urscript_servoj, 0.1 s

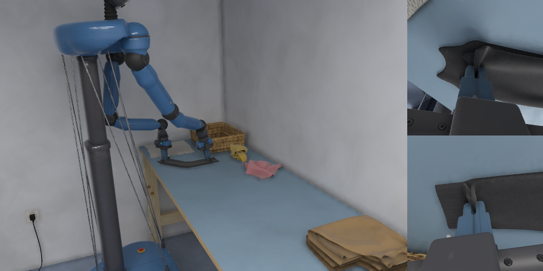R joints -31 30 39 -7 -59 125, 549 42 25, 20 0 -98, -98 2 -20, 4. L joints -5 -18 99 0 -82 37, 312 196 25, 0 0 -100, 53 -84 0, 4. Torso joints 844. Base. Camera -389 -1885 788, 41 87 -28, 90 -44 -5
servoj([-0.5464, 0.5252, 0.6783, -0.1223, -1.0372, 2.1881]) # right
rq_move(243) # right
servoj([-0.0854, -0.3108, 1.7357, 0.0000, -1.4241, 0.6496]) # left
rq_move(245) # left
set_torso([0.844])
set_base([0.000, 0.000, 0.0000])

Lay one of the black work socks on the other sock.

servoj([-0.5501, 0.5227, 0.6614, -0.1350, -1.0033, 2.2008]) # right
rq_move(238) # right
servoj([-0.0856, -0.3057, 1.7086, 0.0000, -1.4020, 0.6499]) # left
rq_move(236) # left
set_base([0.000, 0.000, 0.0002])
